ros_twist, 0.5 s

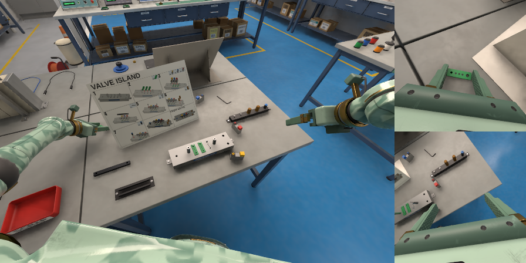R 511 -297 241, 54 12 -83, 20 -98 -1, 110. L 555 572 16, 69 -17 -70, -25 -97 0, 55. Base. Camera 136 11 602, 61 9 -78, 15 -99 0

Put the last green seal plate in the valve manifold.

right_twist: {linear: {x: 0.000, y: 0.000, z: 0.000}, angular: {x: 0.00, y: 0.00, z: 0.00}}
right_gripper: {position: 0.110}
left_twist: {linear: {x: -0.001, y: 0.002, z: 0.063}, angular: {x: 0.00, y: 0.00, z: 0.00}}
left_gripper: {position: 0.045}
cmd_vel: {linear: {x: 0.000, y: 0.000}, angular: {z: 0.000}}
